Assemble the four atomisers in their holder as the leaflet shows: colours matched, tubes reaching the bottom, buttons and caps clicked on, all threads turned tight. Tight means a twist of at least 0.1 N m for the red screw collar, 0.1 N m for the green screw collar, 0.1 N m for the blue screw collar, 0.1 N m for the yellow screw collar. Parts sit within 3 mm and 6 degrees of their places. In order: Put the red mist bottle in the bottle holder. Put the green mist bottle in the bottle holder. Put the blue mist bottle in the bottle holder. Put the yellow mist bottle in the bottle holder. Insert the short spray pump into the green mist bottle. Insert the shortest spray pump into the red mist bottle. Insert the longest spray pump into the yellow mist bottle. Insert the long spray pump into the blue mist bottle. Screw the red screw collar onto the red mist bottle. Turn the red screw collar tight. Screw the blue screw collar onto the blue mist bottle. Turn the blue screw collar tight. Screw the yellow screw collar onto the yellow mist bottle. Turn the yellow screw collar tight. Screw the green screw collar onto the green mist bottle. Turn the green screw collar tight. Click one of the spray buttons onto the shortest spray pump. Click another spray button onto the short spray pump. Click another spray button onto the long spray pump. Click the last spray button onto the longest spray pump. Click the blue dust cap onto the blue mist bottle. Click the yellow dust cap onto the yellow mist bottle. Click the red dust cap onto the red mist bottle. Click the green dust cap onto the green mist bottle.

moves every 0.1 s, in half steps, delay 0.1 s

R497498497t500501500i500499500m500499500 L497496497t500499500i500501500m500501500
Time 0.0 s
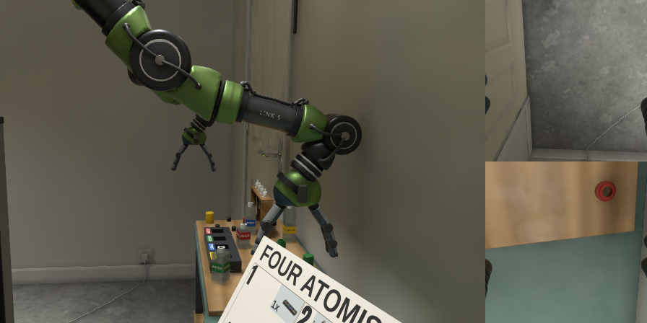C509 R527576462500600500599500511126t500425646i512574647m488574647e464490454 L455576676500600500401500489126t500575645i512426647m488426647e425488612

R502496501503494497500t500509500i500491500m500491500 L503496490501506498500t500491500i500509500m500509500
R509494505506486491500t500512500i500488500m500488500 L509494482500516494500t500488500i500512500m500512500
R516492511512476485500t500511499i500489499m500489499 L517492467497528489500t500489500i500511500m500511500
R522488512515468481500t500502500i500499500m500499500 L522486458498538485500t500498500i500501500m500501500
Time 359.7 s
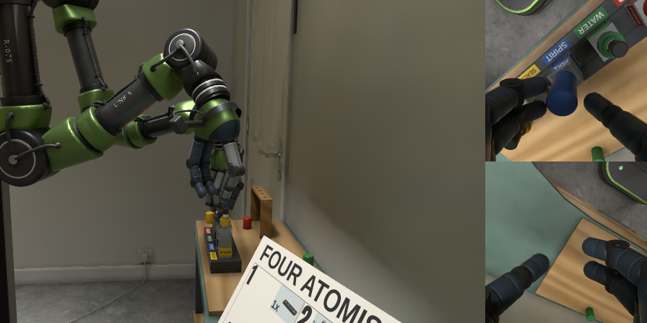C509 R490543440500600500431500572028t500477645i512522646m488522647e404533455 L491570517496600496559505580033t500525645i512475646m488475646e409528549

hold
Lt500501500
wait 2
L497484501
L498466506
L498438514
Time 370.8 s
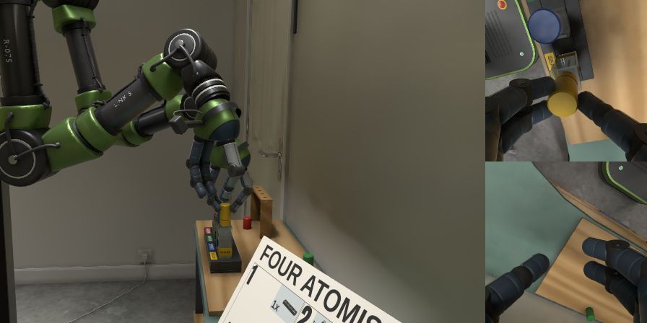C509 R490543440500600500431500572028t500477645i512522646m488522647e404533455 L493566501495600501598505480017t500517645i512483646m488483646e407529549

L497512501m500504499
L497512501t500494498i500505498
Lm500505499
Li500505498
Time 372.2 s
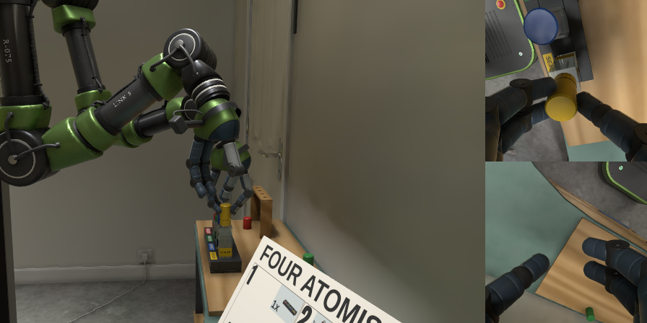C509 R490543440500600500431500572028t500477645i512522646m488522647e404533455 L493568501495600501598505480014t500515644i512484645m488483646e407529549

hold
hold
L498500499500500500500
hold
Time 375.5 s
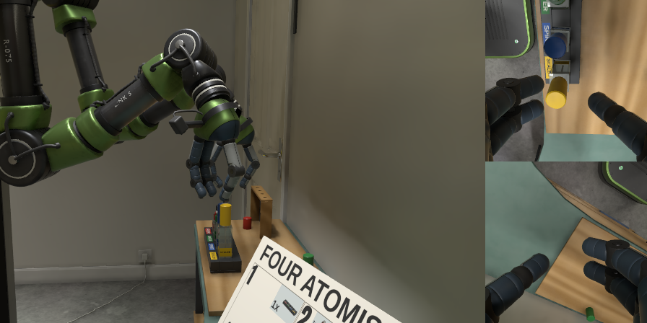C509 R490543440500600500431500572028t500477645i512522646m488522647e404533455 L495554510496600497600504508037t500528646i512473647m488473646e409528550

L509530576499452497500
L507534576497454497500
L507536576499454497500
L507534576499454497500
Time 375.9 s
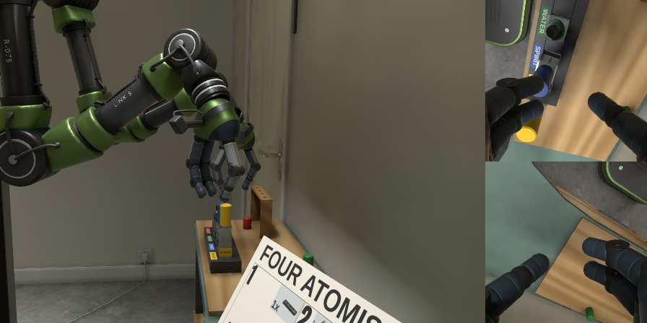C509 R490543440500600500431500572028t500477645i512522646m488522647e404533455 L497559524499600495593503536037t500528646i512473647m488473646e407529554

L507534576499452497500
L507534576497452497500
L509536576497452497500
L509536576497452497500
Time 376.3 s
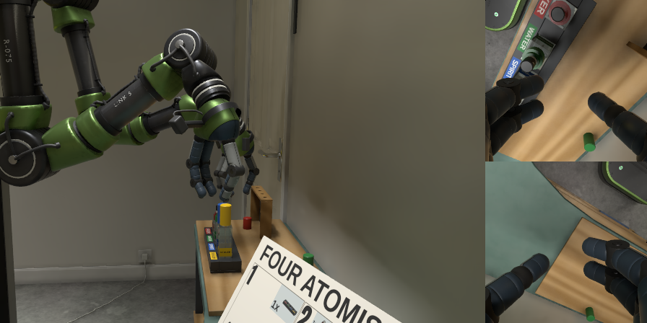C509 R490543440500600500431500572028t500477645i512522646m488522647e404533455 L499565536502600493579503561037t500528646i512473647m488473646e404530557

L507536574499454497500
L507534574499454497500
L507534574499452497500
L507534576499452497500
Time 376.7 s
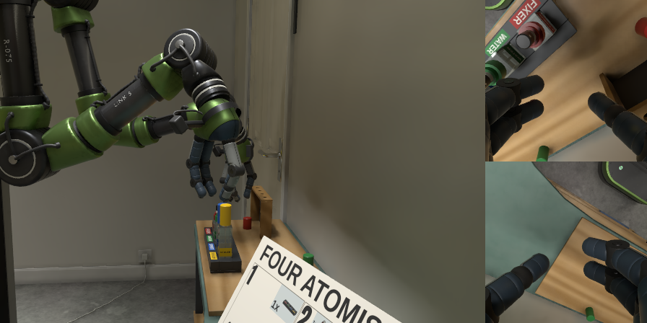C509 R490543440500600500431500572028t500477645i512522646m488522647e404533455 L500572549505600492559503580037t500528646i512473647m488473646e404530559

L507534576499452497500
L507534576497454497500
L507534576497454497500
L507534574499452497500
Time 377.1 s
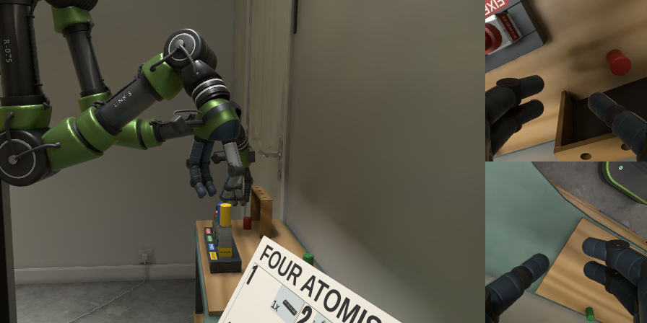C509 R490543440500600500431500572028t500477645i512522646m488522647e404533455 L502577561508599493538504593037t500528646i512473647m488473646e405530561

L508534572499454497500
L507530568499460497500
L506526559498468499500
L502516539
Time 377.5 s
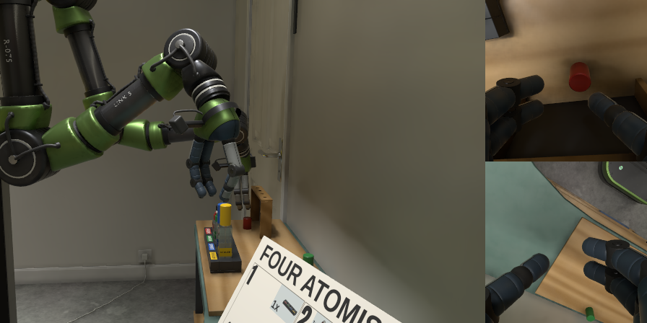C509 R490543440500600500431500572028t500477645i512522646m488522647e404533455 L504584575512599494509505599037t500528646i512473647m488473646e409529563

L500508519500490500500
hold
hold
L498498499
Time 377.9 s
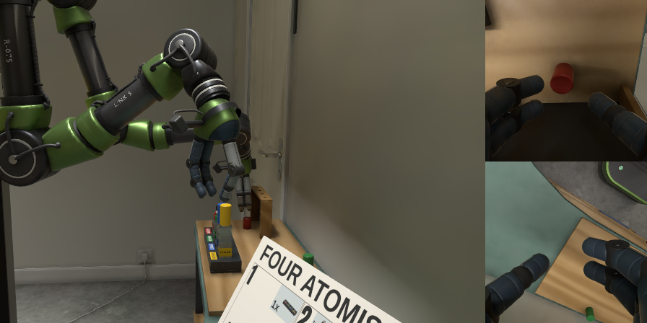C509 R490543440500600500431500572028t500477645i512522646m488522647e404533455 L504585578512599494502506600037t500528646i512473647m488473646e410529564

hold
hold
hold
L499498497
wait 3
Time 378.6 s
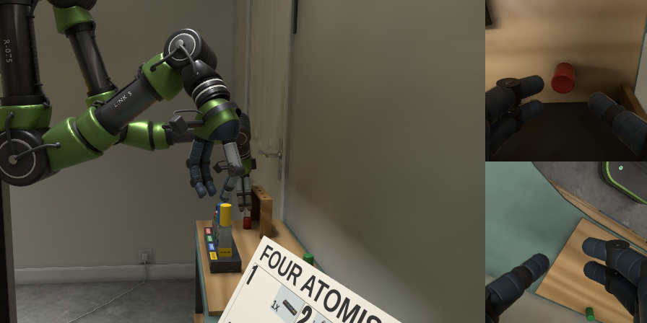C509 R490543440500600500431500572028t500477645i512522646m488522647e404533455 L504585578512599494502505600037t500528646i512473647m488473646e410529564

L500514500
L503528499501502498500
L505540497
L505544497
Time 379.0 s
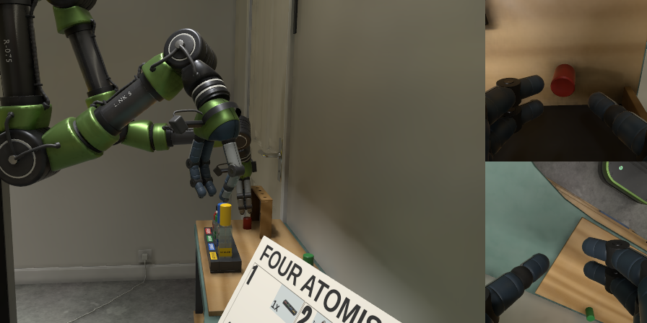C509 R490543440500600500431500572028t500477645i512522646m488522647e404533455 L504587578512599494503505600037t500528646i512473647m488473646e411529564

L503540497
L501532496
L501518498
L500508500
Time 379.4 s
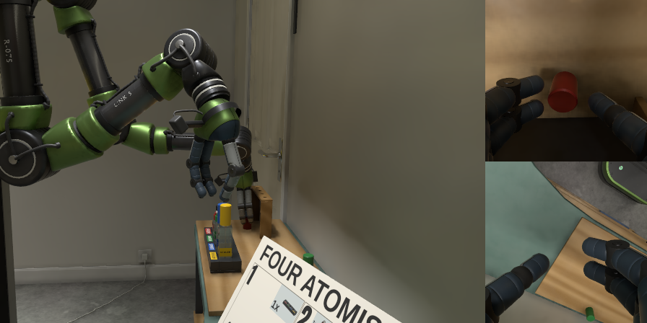C509 R490543440500600500431500572028t500477645i512522646m488522647e404533455 L505595577512599495503505600037t500528646i512473647m488473646e412528564

hold
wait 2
Lt500491500i500509500m500507501
Lt500498499i500502499m500500501
Lt500494498i500505498m500504499
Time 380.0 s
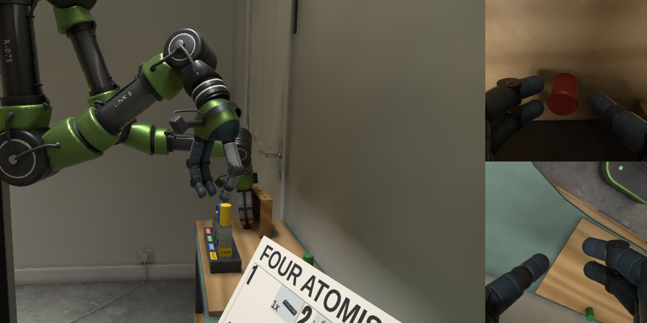C509 R490543440500600500431500572028t500477645i512522646m488522647e404533455 L506596577513599494503505600034t500526646i512475647m488475646e412528564

Lt500495500i500506500m500506500
Lt500497501i500504501m500505500
Lt500497501i500503501m500504500
Lt500499500i500501500
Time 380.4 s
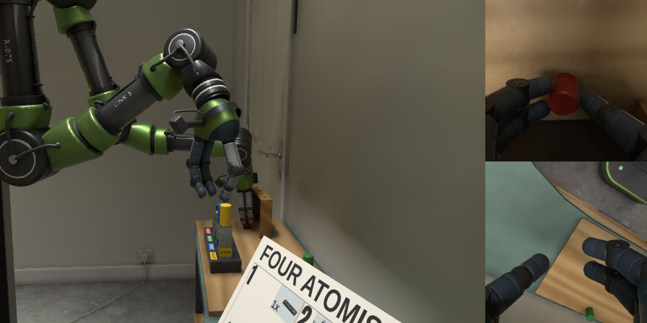C509 R490543440500600500431500572028t500477645i512522646m488522647e404533455 L506596577513599494503505600023t500520645i512480646m488479647e412528564

Lt500495499i500504499m500504499
Lt500492497i500507498m500506498
Li500506498
L496486499500502500500i500506498m500506498
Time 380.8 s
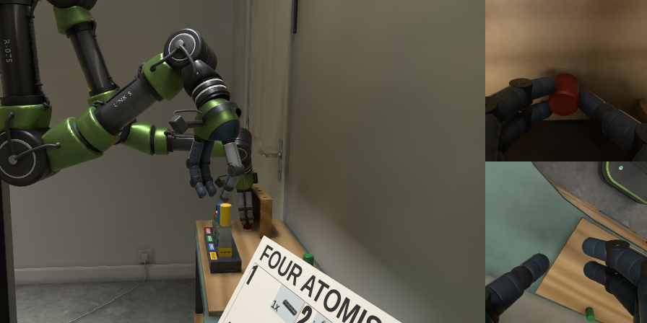C509 R490543440500600500431500572028t500477645i512522646m488522647e404533455 L506596577513599494503505600018t500517645i512483647m488482646e412528564

L492466498500506500500
L482442486500512500500
L469426465500520500500
L456416441500526500500
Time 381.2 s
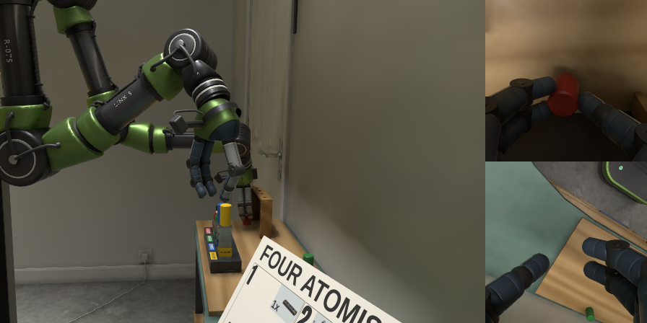C509 R490543440500600500431500572028t500477645i512522646m488522647e404533455 L505591577512599494506505600017t500517645i512483647m488483646e410529564

L448414422500530500500
L443414410500532500500
L441416405499534502500
L442422407499532502500
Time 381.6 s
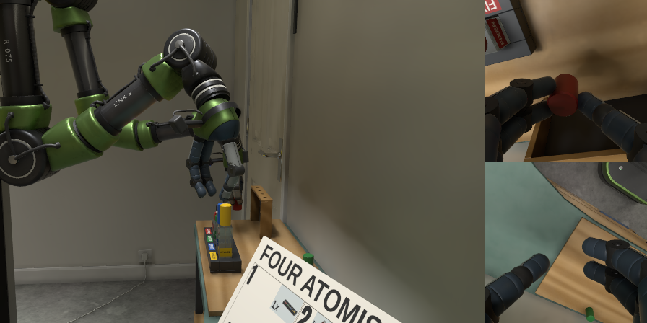C509 R490543440500600500431500572028t500477645i512522646m488522647e404533455 L497577565512599493523505597017t500517645i512483647m488483646e401531562

L445432412499530502500
L454460428499526502500
L469500452499520502500
L483524475
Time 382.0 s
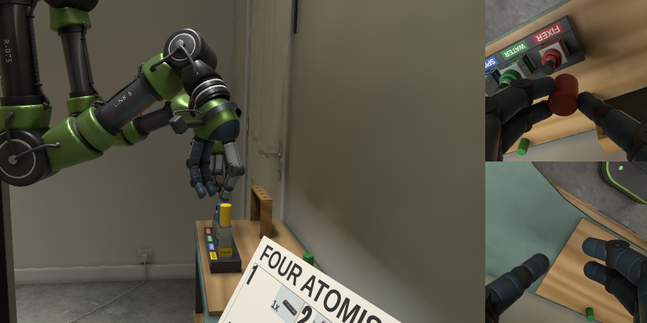C509 R490543440500600500431500572028t500477645i512522646m488522647e404533455 L488565549510599491540504592017t500517645i512483647m488483646e395532561

L492522491498506499500
hold
hold
hold
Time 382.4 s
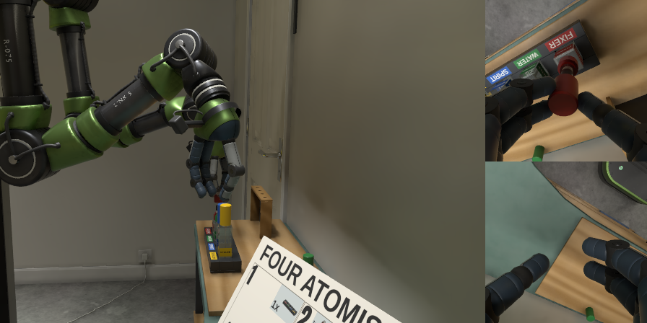C509 R490543440500600500431500572028t500477645i512522646m488522647e404533455 L486568546509599490545505589017t500517645i512483647m488483646e393532561

L497502501499500504500
L497506501500500506500
L499512502
L499514502
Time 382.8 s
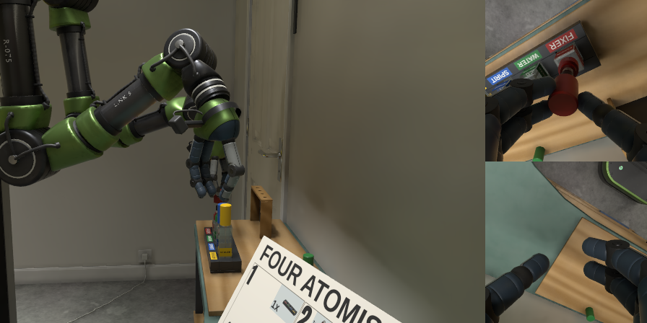C509 R490543440500600500431500572028t500477645i512522646m488522647e404533455 L486568546508599490545506589017t500517645i512483647m488483646e394532561

L499518502
L497520501
L497522501
L496522501
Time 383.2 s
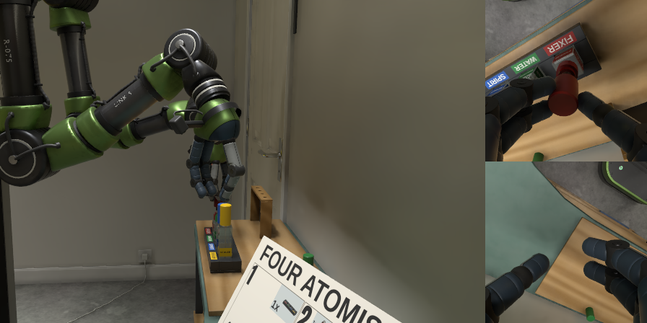C509 R490543440500600500431500572028t500477645i512522646m488522647e404533455 L486572546506599490545506589017t500517645i512483647m488483646e394532561

L498520499
L498516499
L498510499
hold
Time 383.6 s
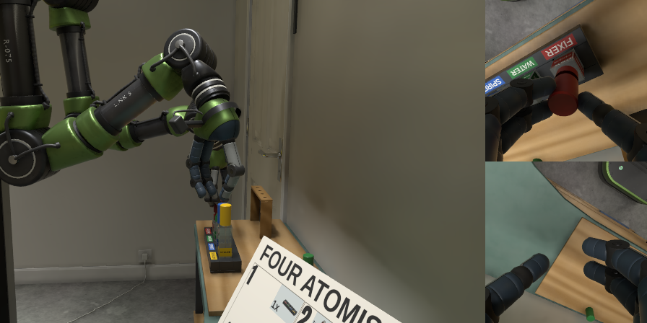C509 R490543440500600500431500572028t500477645i512522646m488522647e404533455 L486575546506599490545506589017t500517645i512483647m488483646e393532561

hold
hold
Lt500493498i500508497m500507498
Lt500491497i500509496m500509497
L497502501i500509497
